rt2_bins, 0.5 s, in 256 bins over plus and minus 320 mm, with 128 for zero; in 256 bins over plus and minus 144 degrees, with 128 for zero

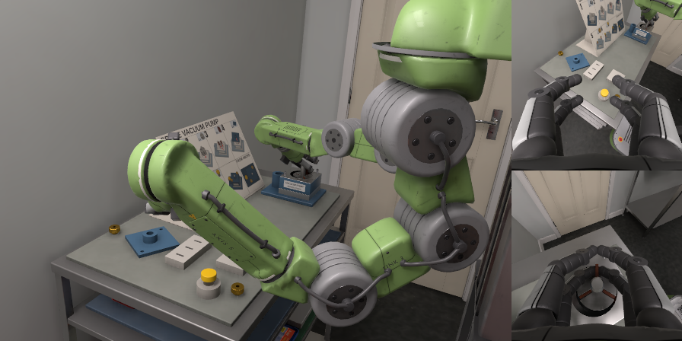R 480 -586 124, -36 -70 -61, -90 44 2, 0, tips 19 -5 146, 18 8 146, -18 9 146, -18 -9 146. L 457 201 301, 43 -71 -56, -84 -54 5, 43, tips 18 30 146, 18 -30 147, -18 -30 147, -18 30 147. Base. Camera 25 784 644, 41 -84 -36, -89 -46 5

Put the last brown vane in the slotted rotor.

0 128 128 127 128 128 128 255 128 128 128 128 128 128 128 128 128 128 128 128 128 128 128 128 128 128 167 128 128 128 128 128 128 128 128 128 128 128 128 128 128 128
